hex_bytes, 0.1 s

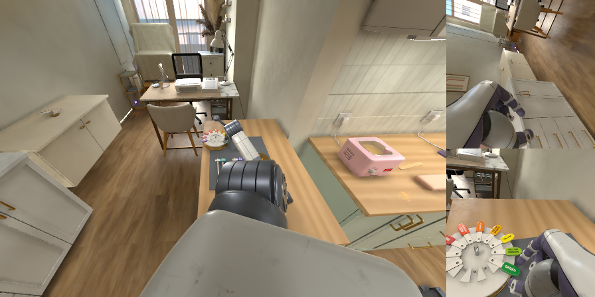R 22 557 698, -34 91 23, 52 -2 86, 13, tips 15 28 124, 15 66 125, 7 45 69, -10 41 62, -22 40 57. L -511 316 -281, -57 82 2, 6 6 -100, 12, tips 15 -28 125, 16 -66 126, 7 -43 74, -10 -40 66, -22 -39 59. Base. Head -73 42. Camera 640, 0 67 74, 100 0 0

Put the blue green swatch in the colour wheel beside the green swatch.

7E57637C786380B73FDDC800800800800800800800800800800800800800800800800800800800800800E10800800800800800800800800800800800800800800800800800800800800
